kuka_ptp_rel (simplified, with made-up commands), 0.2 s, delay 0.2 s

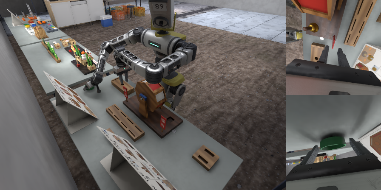R joints 61 46 -95 84 33 -92 132, 468 -412 28, 14 -72 -68, 98 19 0, 100. L joints 86 7 -85 100 88 -96 2, 347 -44 215, -2 2 -100, 100 -2 -2, 29. Torso joints 445. Base. Camera 818 706 800, -50 -59 -63, -76 65 -1

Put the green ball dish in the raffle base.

R: GRIP(72.3)
